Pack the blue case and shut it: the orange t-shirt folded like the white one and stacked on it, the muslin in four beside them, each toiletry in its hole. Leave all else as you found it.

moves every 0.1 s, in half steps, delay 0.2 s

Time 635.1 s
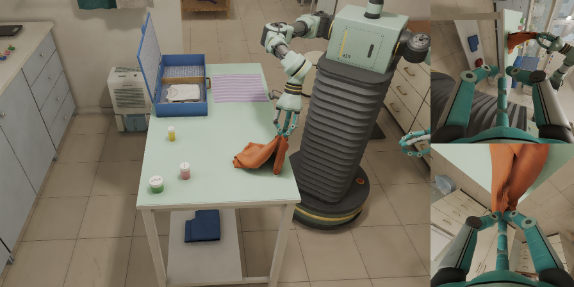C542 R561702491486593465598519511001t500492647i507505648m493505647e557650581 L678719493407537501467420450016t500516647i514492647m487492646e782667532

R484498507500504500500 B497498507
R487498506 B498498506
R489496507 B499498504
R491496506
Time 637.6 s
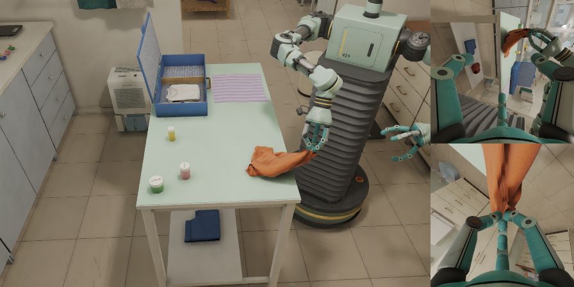C542 R587712480483586453597524508001t500492647i507505648m493505647e566657572 L665719495407536494472419448109t500563647i554468647m446469647e778672530

R546550491488498500500 L466496505
R539544494 L469496504
R531538496491500499500 L474496505500498500500
R520524498
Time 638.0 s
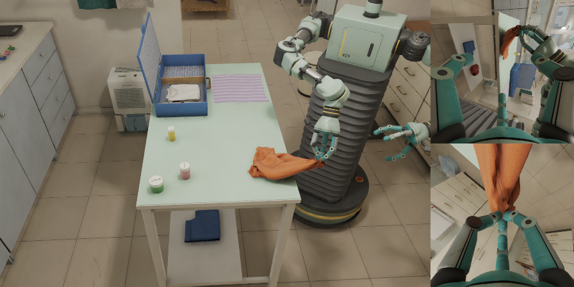C542 R596721477483583447597524507001t500492647i507505648m493505647e570664569 L659719495407536493473419448109t500563647i554468647m446469647e775673526

R509512501496500500500
R503502502
L498496503
hold
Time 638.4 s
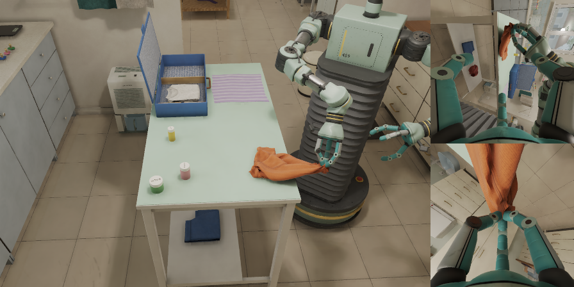C542 R600726476483581444597524506001t500492647i507505648m493505647e572669568 L656719496407536492473419447109t500563647i554468647m446469647e772673524

hold
R491486506502500501500 L485496502
R485474509504500500500 L470496503
R477462514504500500500 L456496503
R473458516507500500500 L446496504498498499500
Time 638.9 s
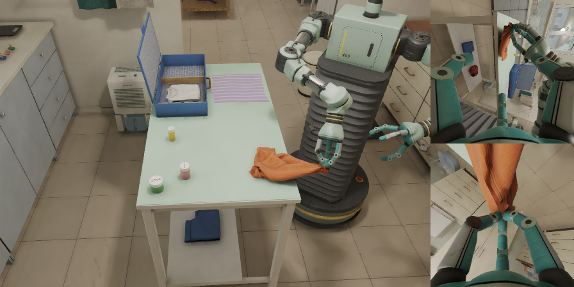C542 R600726476483581444597525506001t500492647i507505648m493505647e572669568 L655719496407536492474419447109t500563647i554468647m446469647e772673524

R468452518507500500500 L437496503
R462450519510502499500 L430496503499498502500
R456448522510502499500 L423496502499498502500
R453448523512502500500 L419498501
